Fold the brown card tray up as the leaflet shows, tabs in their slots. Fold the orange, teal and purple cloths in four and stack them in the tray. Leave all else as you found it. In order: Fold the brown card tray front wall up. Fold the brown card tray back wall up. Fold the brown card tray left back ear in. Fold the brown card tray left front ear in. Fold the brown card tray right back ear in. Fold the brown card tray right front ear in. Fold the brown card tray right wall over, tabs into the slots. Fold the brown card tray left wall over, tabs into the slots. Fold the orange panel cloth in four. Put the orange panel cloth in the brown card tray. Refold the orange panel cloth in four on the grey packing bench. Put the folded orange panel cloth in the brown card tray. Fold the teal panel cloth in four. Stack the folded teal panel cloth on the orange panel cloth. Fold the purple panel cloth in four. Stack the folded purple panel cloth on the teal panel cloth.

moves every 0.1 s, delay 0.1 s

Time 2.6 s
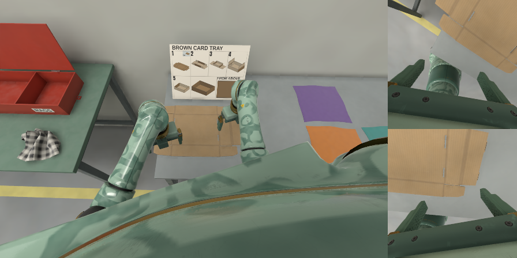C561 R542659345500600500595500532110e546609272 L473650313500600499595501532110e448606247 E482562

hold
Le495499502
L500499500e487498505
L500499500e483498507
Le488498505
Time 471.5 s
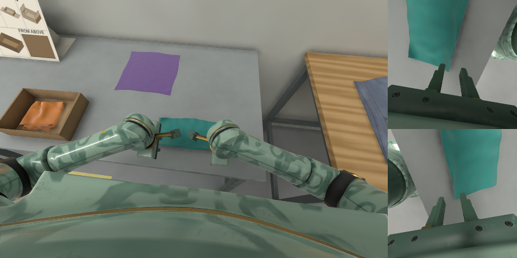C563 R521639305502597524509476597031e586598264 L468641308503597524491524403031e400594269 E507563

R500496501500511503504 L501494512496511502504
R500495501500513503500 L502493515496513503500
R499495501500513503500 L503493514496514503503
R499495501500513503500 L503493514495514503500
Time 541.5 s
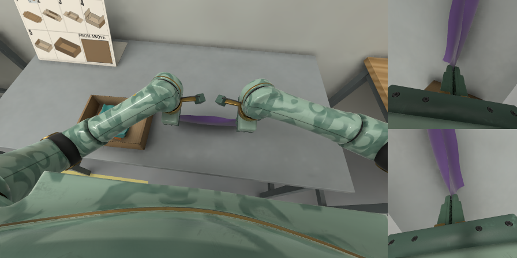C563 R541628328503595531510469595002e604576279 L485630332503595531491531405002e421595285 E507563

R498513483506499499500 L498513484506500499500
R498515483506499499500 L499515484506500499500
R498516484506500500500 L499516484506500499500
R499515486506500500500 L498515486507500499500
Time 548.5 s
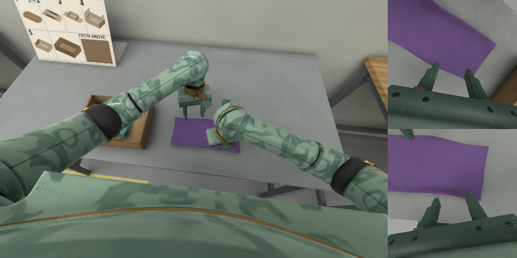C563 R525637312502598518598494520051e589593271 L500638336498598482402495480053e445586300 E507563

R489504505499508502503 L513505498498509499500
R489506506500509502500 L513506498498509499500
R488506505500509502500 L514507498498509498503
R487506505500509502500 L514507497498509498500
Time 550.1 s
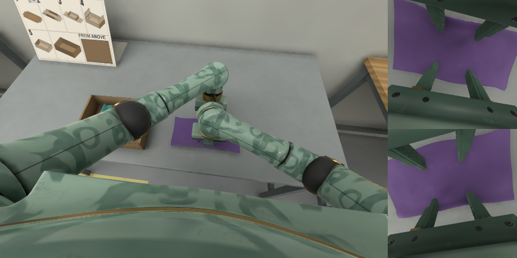C563 R515647317502599516599500490058e576597272 L515649334497597474401500510056e464582300 E507563

R502509499 L502509499
R502505500 L501505499
R501501500500500501500
hold
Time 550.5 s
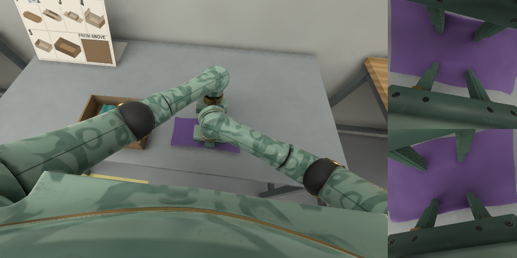C563 R516650317502599516599500490058e577597271 L515652334497597474400500510056e466581299 E507563

L500500500
hold
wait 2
R500501500 L500501499
R500502500 L500503499
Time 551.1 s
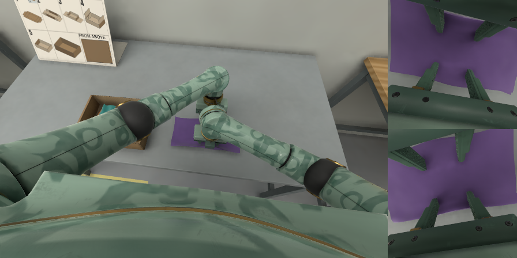C563 R516650318501599516599501490058e577597271 L516652334497597475401500510056e466581299 E507563

R499503500500500500497 L500503499
R499503500500500500496 L499503498
R500503500 L499504498
R500503500500500500503
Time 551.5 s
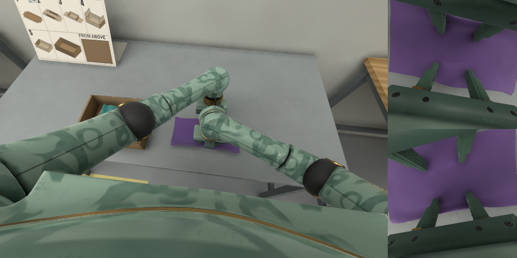C563 R515651318501599516599501490055e577597271 L516653334497597475401500510056e467582299 E507563

hold
L500503499
R501503500
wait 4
L499503499499500500500
hold
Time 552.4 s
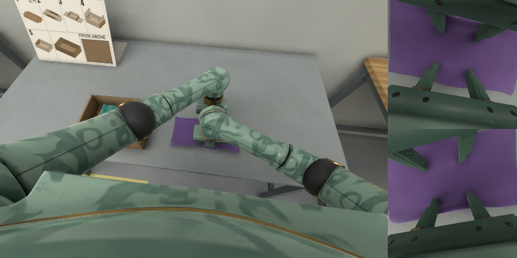C563 R515651318501599516599501490057e577597271 L516653334497597475401499510057e467581299 E507563

R501503500500500500494 L500503499500500500495
hold
hold
L499503499
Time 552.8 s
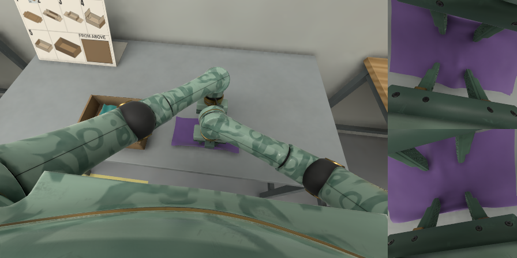C563 R515651318501599516599500490052e577597271 L516653334497597475401499510052e467581299 E507563

R500503500500500500494 L499503499499500500494
hold
hold
hold
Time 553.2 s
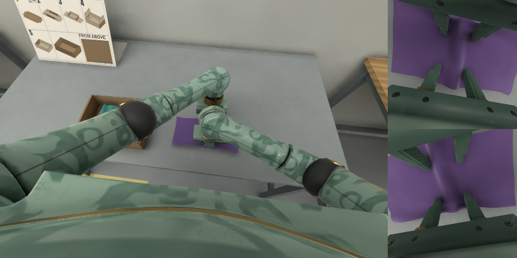C563 R515651318501599516599500490046e577597271 L516653334497597475401499510046e468581299 E507563

R501502500500500500494 L499503499500500500494
R501503500
hold
L499504499
R501503500500500500495 L499504499500500500494
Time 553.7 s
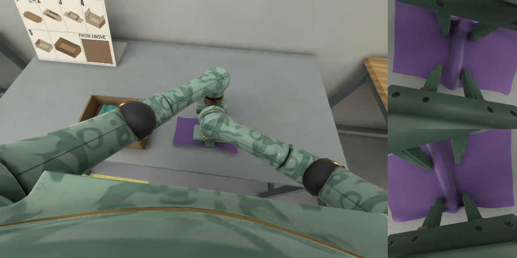C563 R515651318501599516599501490040e577597271 L516653334497597475401499510040e467581299 E507563

hold
L498503499
hold
R500503500500500500494 L499503499499499501495
